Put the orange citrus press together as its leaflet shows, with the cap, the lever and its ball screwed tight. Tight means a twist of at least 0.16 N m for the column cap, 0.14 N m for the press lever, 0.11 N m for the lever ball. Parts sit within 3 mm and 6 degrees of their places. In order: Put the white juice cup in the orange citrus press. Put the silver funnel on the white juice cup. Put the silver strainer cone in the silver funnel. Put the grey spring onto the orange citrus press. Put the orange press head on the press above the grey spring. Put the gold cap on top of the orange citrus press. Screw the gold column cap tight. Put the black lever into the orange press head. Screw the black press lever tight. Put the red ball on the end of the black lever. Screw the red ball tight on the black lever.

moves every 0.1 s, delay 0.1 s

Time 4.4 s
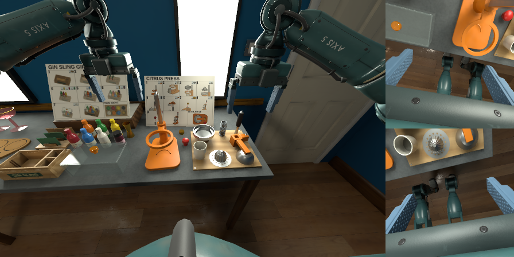C537 R546546334500600499600500505110e604524299 L448543347500600500600500505110e405514291

hold
R500498500 L500498500
R500493500e500493500 L500493500e500493500
R500487500e500486500 L500487500e500486500
R500481500e500481500 L500481500e500481500
R500476500e499479500 L500476500e501479500
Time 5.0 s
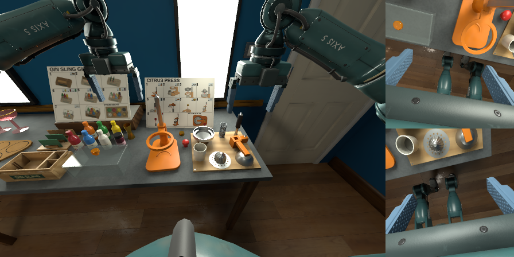C537 R546546334500600499600500505110e604525299 L448543347500600500600500505110e405515291

R500475500e499478500 L500475500e502478500
R500479500e500480500 L500479500e501480500
R500482500e500481500 L500482500e500481500
R500483500e500482500 L500483500e499482500
R500481500e500481500 L500481500e500481500
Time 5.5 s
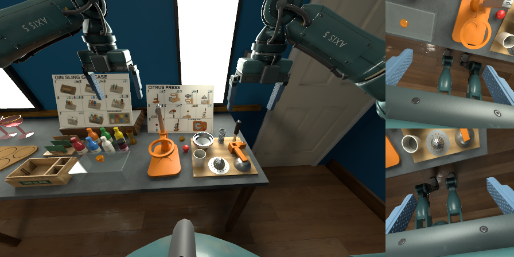C537 R546545334500600499600500505110e604524299 L448542347500600500600500505110e405515291

R500481500e500481500 L500482500e500481500
R500481500e500481500 L500481500e500481500
R500481500e500481500 L500481500e500481500
R500481500e500481500 L500481500e500481500
R500482500e500482500 L500482500e500482500
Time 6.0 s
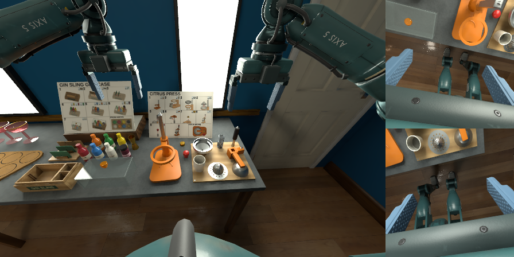C537 R546544334500600499600500505110e604523299 L448542347500600500600500505110e405513291

R500482500e500482500 L500482500e500482500
R500482500e500482500 L500482500e500482500
R500482500e500482500 L500482500e500482500
R500485500e501484500 L500485500e499484500
R500491500e502488500 L500491500e498487500
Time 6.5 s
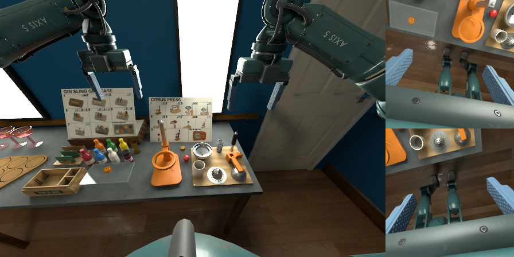C537 R546545334500600499600500505110e604524299 L448542347500600500600500505110e405515291

hold
hold
hold
hold
hold
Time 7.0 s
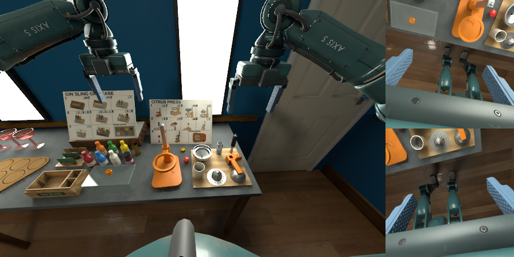C537 R546546334500600499600500505110e604524299 L448543347500600500600500505110e405514291

hold
B502503498
B506508496
B510514493
B513518491
B515521488
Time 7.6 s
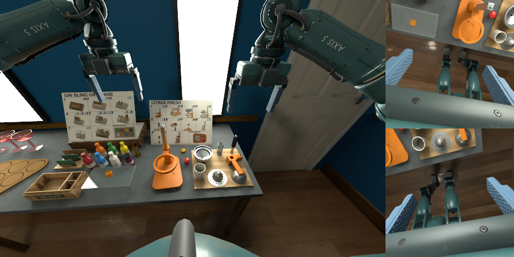C537 R546546334500600499600500505110e603524299 L448543347500600500600500505110e404514292

B518525486
R500500500 B520528485
B522531484
B524533482
B526535481
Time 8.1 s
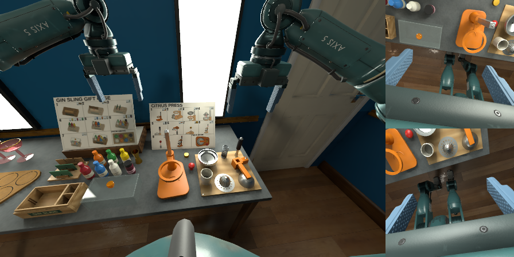C537 R546546334500600499600500505110e603524299 L448543347500600500600500505110e403514293

B527536480
B527537480
B526536481
B525535481
B525534481
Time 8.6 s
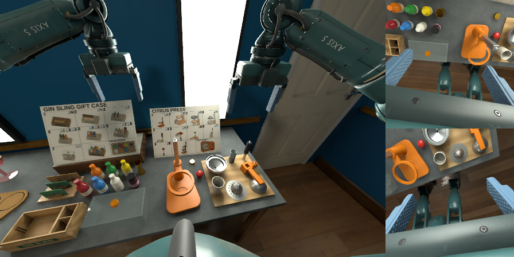C537 R546546334500600499600500505110e603524299 L448543347500600499600500505110e403514293

B524532482
B522530484
B519527486
B516523488
B514519489
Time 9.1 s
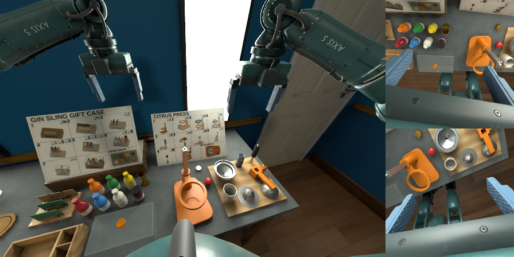C537 R546546334500600499600500505110e604524299 L448543347500600499600500505110e404514292

B511516491
B508511494
B504506497
hold
hold
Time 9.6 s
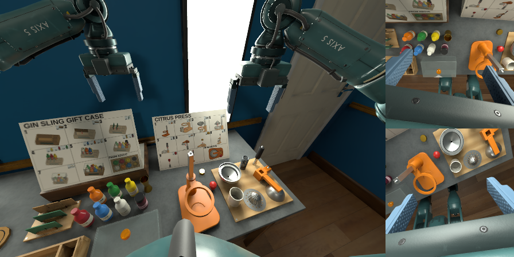C537 R546546334500600499600500505110e604524299 L448543347500600499600500505110e405514291

hold
hold
R500500500500500500460 L494501491e491497492
R500500500500500500460 L488501481e481493482
R500499499500500500460 L482500472e475491475
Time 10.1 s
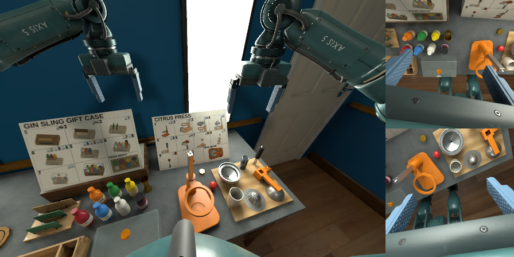C537 R546546334500600499600500505097e604524299 L445544343500600500600500505110e401513287

R499501499500500500460 L479501467e472491469
R500511498500499500460e505501497 L476502463e471494465
R501523497500499500460e510500493 L475502460e470502464
R502533495500499500460e514499489 L474502459
R502540493500498500460e515499488 L474502460
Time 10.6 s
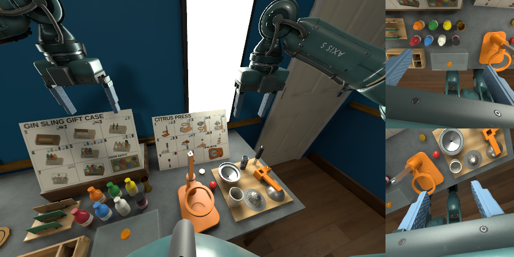C537 R547553333500600499600500506056e608524296 L434544325500600500600500505110e385513269

R502546492500498500461e513507491 L475501461
R502549492500498500500e512517494 L477501465500500500500
R502551492500498500500e511521495 L481501471
R502550492500498500500e510521495 L485500478
R502550492500497500500 L492500488
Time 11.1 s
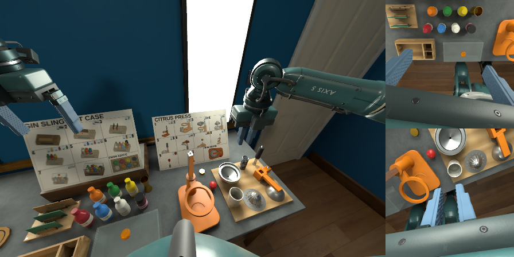C537 R548579328500600499600500510013e614532293 L421545307500600501600500505110e375520253

R502550493
R502550493500498501500
R502549493501498500500
R502547493501498500500
R501543494500498500500
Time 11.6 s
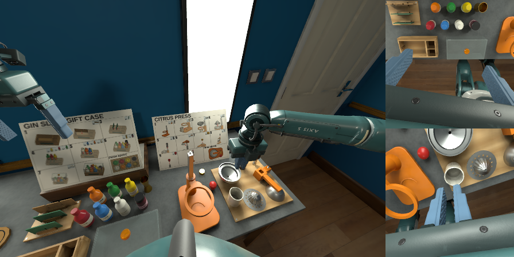C537 R549609324500600500599500514013e616543291 L420545305500600500600500505110e375520253

R501536496500498500500
R501527498
R501515499
hold
hold
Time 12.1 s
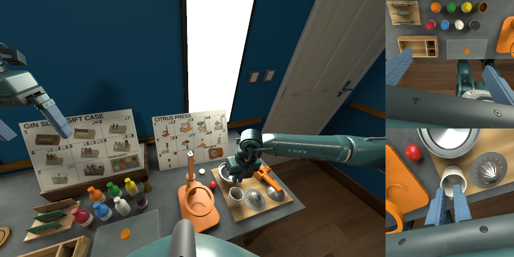C537 R549621322500600500599500516013e615549291 L420545305500600500600500505110e375520253

hold
R501509496
R503519491
R505524489
R504525490
R502527493
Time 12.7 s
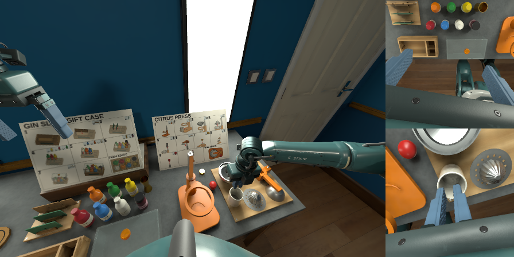C537 R551629319500600500599500516013e616553289 L420545305500600500600500505110e375520253

R501527497
R500523499
R501518500500500500518
R500510500
R500503500
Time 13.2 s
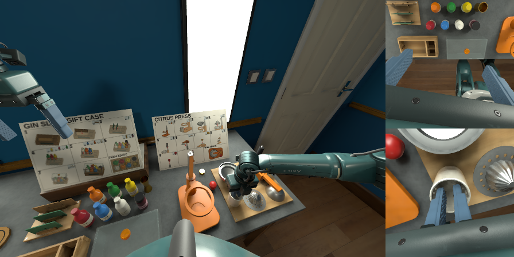C537 R551642317500600500599500516017e615558289 L420545305500600500600500505110e375520253

hold
hold
hold
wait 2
R500487500500499500500
R500473500500498500500
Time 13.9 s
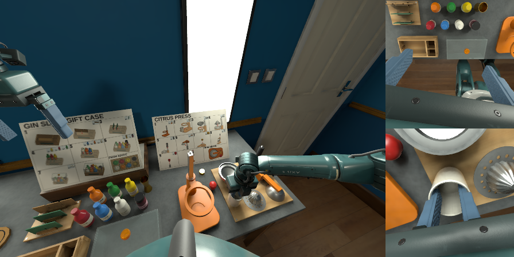C537 R551638317500600500598500517027e615557289 L420545305500600500600500505110e374520253

R499461500500497500500
R497455499500497500500
R493453498500496500500
R490456497500496500500
R486462496500497500500e495482508
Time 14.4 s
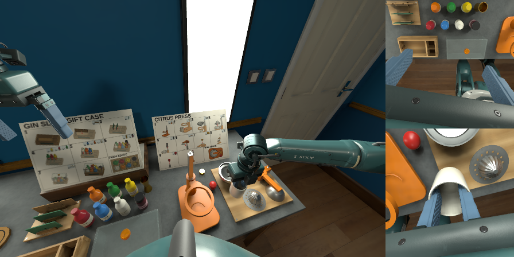C537 R548614316500600500597500524027e617548289 L420545305500600500600500505110e375520253

R481468494500497500500
R475475493499497500500
R471483492499498500500
R466492491500498500500
R461498489500497500500
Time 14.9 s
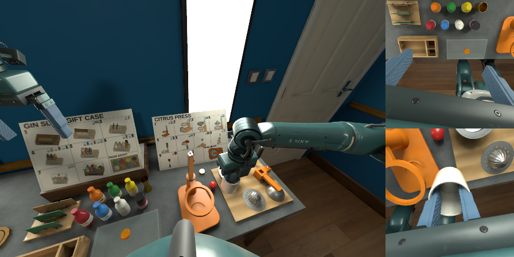C537 R532604312500600500596500528027e608543298 L420545305500600500600500505110e374520253

R458503488500496500500
R459505489500496500500
R466508491
R477509494500498500500
R488505496
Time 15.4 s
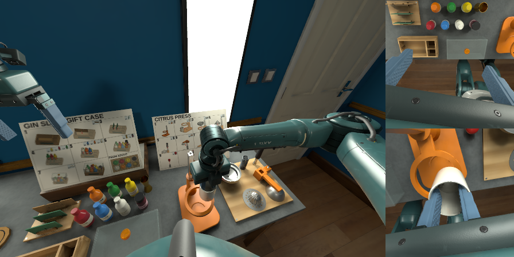C537 R514608307501600500594499534027e590546308 L420545305500600500600500505110e375520253

hold
hold
hold
hold
R495510499
R490519498
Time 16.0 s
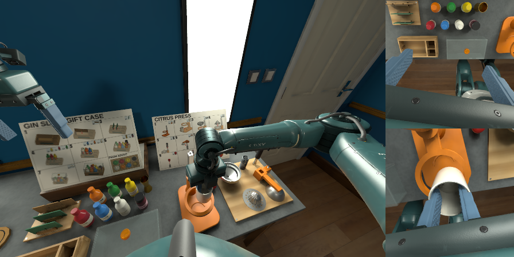C537 R513611307500600500594500534027e588547309 L420545305500600500600500505110e374520253

R490524498
R494526499
R498531499
R499535500
R500536500
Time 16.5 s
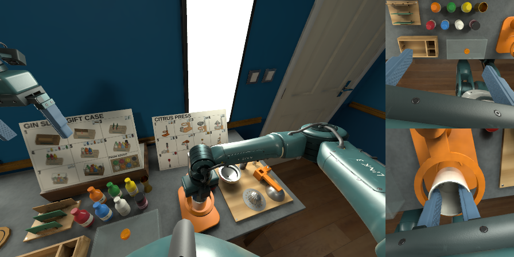C537 R510628306501600500594500534027e584556309 L420545305500600500600500505110e375520253

R500533500
R500526500
R500519500
R500513500
R500509500
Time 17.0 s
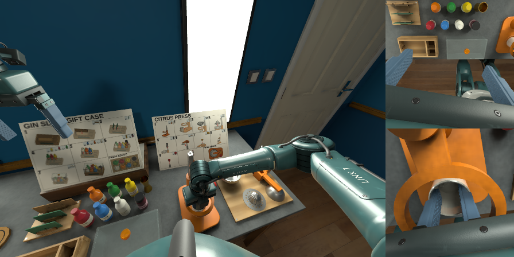C537 R510639306500600500594500534027e582563307 L420545305500600500600500505110e375520253

R500505500
hold
hold
R501503500500500500490
R501503500500500500490
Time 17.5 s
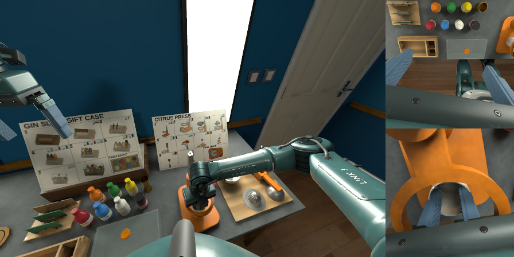C537 R510640306500600500594500534022e582563307 L420545305500600500600500505110e375520253

R500501500500500500497
hold
hold
hold
R500488500
R501475500
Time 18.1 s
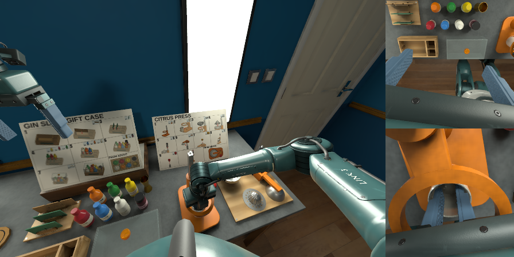C537 R510640306501600500594500534019e582563307 L420545305500600500600500505110e375520253

R503466501
R505461502
R512464504
R520471507
R529482511
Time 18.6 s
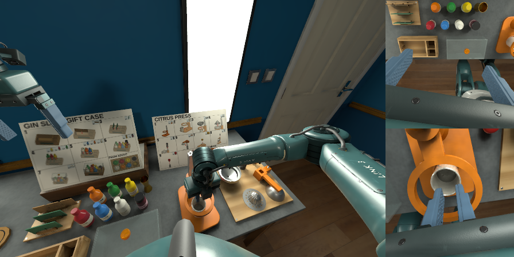C537 R516620308500600500594500534019e590552307 L420545305500600500600500505110e375520253

R535490515e532486487
R537495522
R535498528
R528499535
R520499541
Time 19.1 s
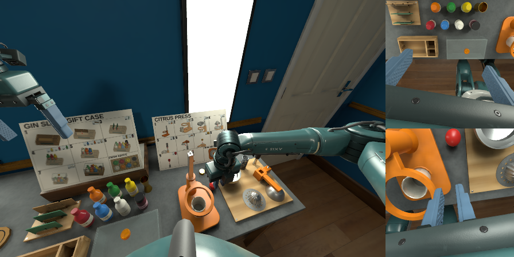C537 R534617321500600500594500534019e604547300 L420545305500600500600500505110e374520253

R513502541
R508508536
R504518528
R503526520
R502529511
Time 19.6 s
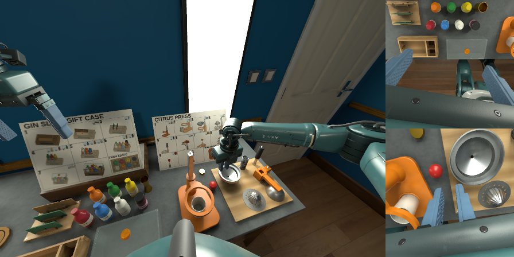C537 R538623338500600499594500534019e601550302 L420545305500600500600500505110e375520253

R501526505
R500515502
R500505500
hold
hold
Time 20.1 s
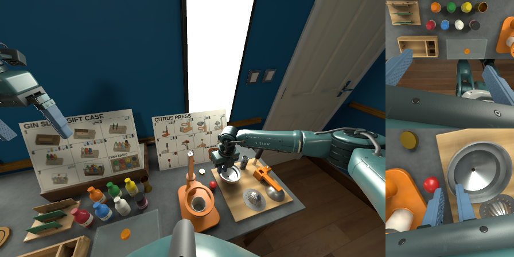C537 R539631340500600500594500534019e600554302 L420545305500600500600500505110e375520253

R499510501
R498519501
R498521501
R499516501
R500510499
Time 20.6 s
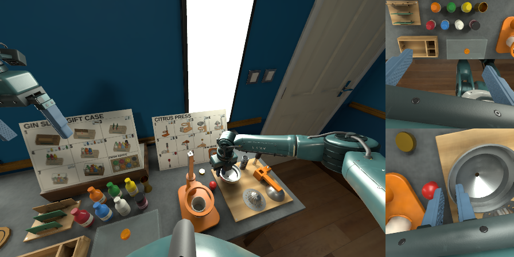C537 R538640340501600500594500534019e597558303 L420545305500600500600500505110e375520253

hold
hold
R500500500500500501481
hold
hold
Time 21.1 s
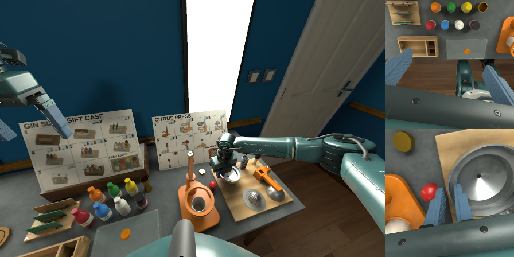C537 R538640340500600500594500534006e598558302 L420545305500600500600500505110e375520253

hold
R500500500
hold
hold
R500488500
R500476499
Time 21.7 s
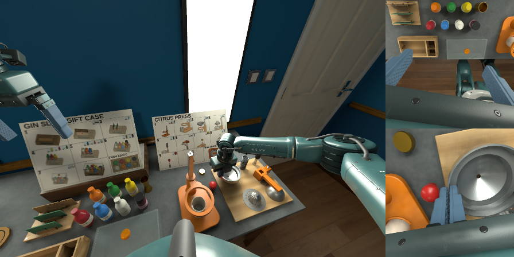C537 R538640340500600500594500534003e598557302 L420545305500600500600500505110e375520253

R499468493
R497466483
R495468472e510483497
R493473461e510485496
R488476456
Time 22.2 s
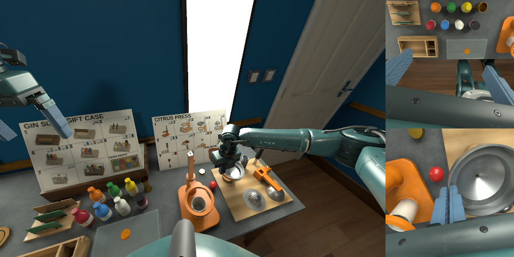C537 R537623331500600500594500534003e604549300 L420545305500600500600500505110e375520253

R481477456
R472478462
R466479470
R462481478
R462484483
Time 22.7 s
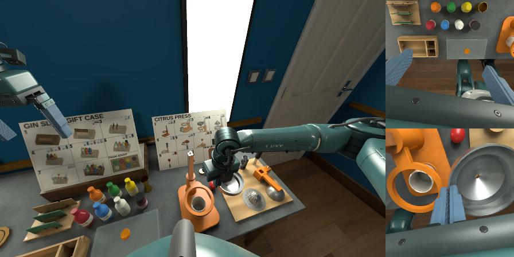C537 R521610310500600500594500534003e595545306 L420545305500600500600500505110e375520253

R469491488
R478497491
R488500495500500500500
hold
hold
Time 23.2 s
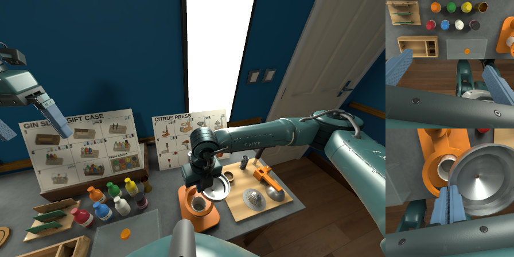C537 R510607306500600500594500534003e585545310 L420545305500600500600500505110e375520253

hold
R491503497500500498500
R482507493501500497500
R476511491502500497500
R475512491502500497500
